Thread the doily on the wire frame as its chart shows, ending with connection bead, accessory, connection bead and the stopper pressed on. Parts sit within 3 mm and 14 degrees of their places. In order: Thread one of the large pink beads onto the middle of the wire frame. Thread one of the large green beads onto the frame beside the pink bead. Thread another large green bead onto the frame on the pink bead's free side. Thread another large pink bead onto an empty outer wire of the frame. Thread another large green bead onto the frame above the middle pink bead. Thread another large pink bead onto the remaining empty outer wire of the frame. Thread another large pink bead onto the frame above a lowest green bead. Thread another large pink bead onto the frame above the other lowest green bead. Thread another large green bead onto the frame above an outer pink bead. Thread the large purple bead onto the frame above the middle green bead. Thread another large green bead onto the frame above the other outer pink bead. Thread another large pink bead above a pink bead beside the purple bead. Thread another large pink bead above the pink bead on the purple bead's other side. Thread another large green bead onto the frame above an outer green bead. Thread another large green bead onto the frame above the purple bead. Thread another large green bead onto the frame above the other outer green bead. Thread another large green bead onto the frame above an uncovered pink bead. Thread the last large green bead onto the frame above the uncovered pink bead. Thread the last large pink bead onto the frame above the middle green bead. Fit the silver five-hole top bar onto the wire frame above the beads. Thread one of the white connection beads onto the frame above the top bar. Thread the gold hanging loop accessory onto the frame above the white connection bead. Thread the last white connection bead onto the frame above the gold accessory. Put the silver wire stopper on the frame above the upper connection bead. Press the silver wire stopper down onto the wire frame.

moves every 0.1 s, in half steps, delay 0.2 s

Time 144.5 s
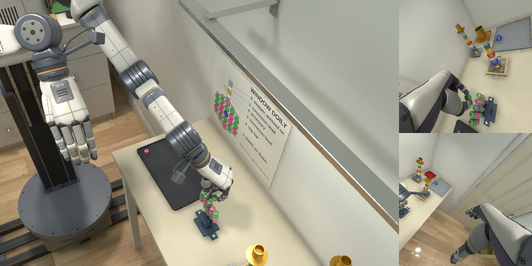C548 R449650381500600500548500412096t515488623i521606624m504606625r487607622l472604602e356619392 L527726394499600500404499527005t515467624i516440626m507455562r490457556l478458551e467688475

hold
hold
L500506500
L502512499
L499520498
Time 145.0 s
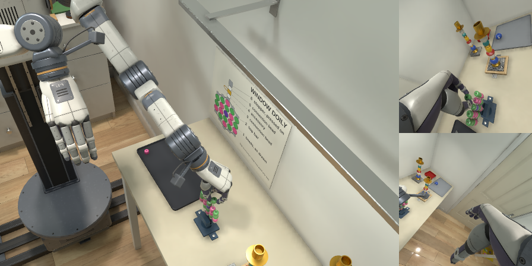C548 R449650381500600500548500412096t515488623i521606624m504606625r487607622l472604602e356619392 L527728394500600500404500527005t515467624i516440626m507455562r490457556l478458551e466689475

L499524498
L497526499
L500524500
L500516500
hold
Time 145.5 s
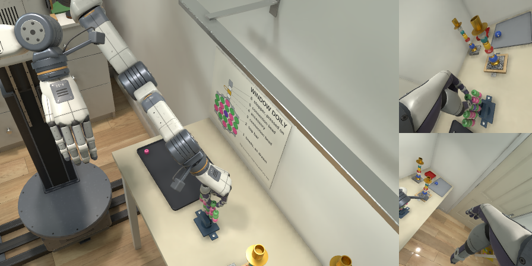C548 R449650381500600500548500412096t515488623i521606624m504606625r487607622l472604602e356619392 L527733394500600500404500527005t515467624i516440626m507455562r490457556l478458551e465690475

hold
hold
L500498500t501492498i501509497
L500496500t500497499i500503499
L500488500t500501500i500499500
L500474500t500503500i500497500
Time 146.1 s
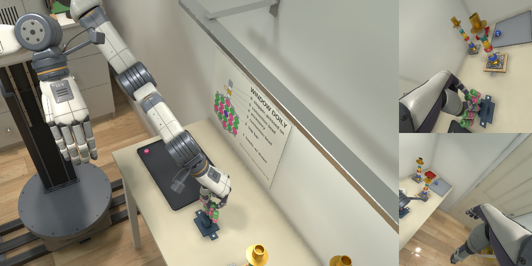C548 R449650381500600500548500412096t515488623i521606624m504606625r487607622l472604602e356619392 L527734394500600500404500527006t515468624i516440625m507455562r490457556l478458551e465690475

L500440500t500505500i500495500
L497412503
L485404520t500502500m500500502r500501502l500501501e519494518
L469424544m500502507r500502506l501502505
L451474569m500501508r500501504l500501504
